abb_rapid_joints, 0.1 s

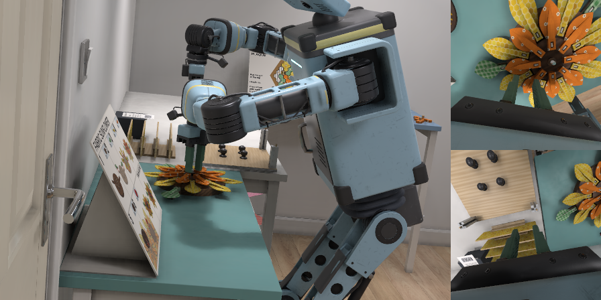R joints 122 73 -98 121 -86 91 -132, 404 -355 202, 0 0 -100, 1 100 0, 28. L joints 91 15 -86 104 71 -93 -138, 400 4 76, 0 0 -100, -71 -70 0, 28. Torso joints 450. Base. Camera 513 1969 587, -10 -97 -22, -99 7 11
T_ROB_R: MoveAbsJ [122.1,72.8,-97.9,120.5,-86.0,90.5,-132.2], vmax, fine, tool0;
T_ROB_R: g_MoveTo 28.5;
T_ROB_L: MoveAbsJ [91.2,15.3,-85.8,104.1,70.8,-93.2,-138.0], vmax, fine, tool0;
T_ROB_L: g_MoveTo 28.5;
Set_torso [449.9];
Set_base [0.0,0.0,0.0];

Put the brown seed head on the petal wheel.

T_ROB_L: MoveAbsJ [89.8,15.9,-82.7,102.4,69.8,-95.1,-118.8], vmax, fine, tool0;
Set_base [0.0,0.1,0.0];
